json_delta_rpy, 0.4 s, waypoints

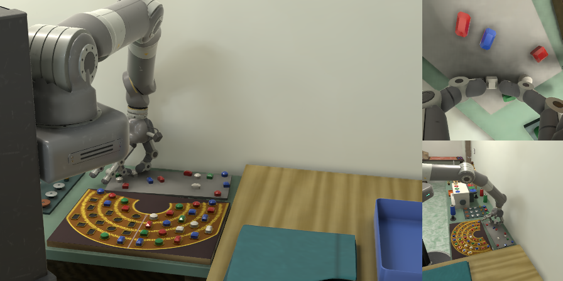R 552 440 20, -10 0 -99, -99 -2 10, 18, tips 0 -22 158, 30 124 157, 0 19 160, -30 122 159. Base. Camera -590 -1088 892, 64 67 -37, 73 -68 2

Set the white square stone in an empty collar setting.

{"arm": {"position": {"x": -0.5, "y": 0.4, "z": -1.5}, "rotation": {"roll": 0.1, "pitch": -0.1, "yaw": 0.0}, "grip": 0.08, "thumb": {"thumb_x": 0.0, "thumb_y": 4.0, "thumb_z": 0.0}, "index": {"index_x": 0.0, "index_y": 0.1, "index_z": -0.1}, "middle": {"middle_x": 0.0, "middle_y": -5.0, "middle_z": 0.0}, "ring": {"ring_x": 0.0, "ring_y": 2.7, "ring_z": -2.6}}}
